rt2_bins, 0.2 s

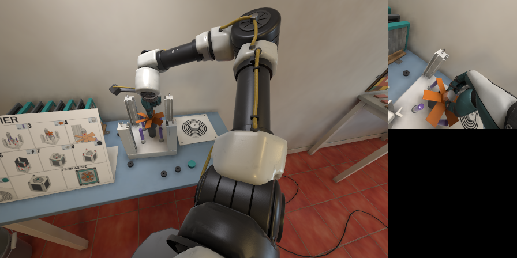R 444 -474 183, 0 0 -100, 63 -77 0, 18, tips 15 29 124, 24 64 125, 6 61 125, -10 40 60, -21 40 54. Base. Head -64 42. Camera 75 -82 610, 26 -66 -70, -89 -44 9

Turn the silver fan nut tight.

0 129 128 128 128 128 89 247 127 123 131 128 131 130 128 131 129 128 129 127 128 128 127 128 128 128 128 128
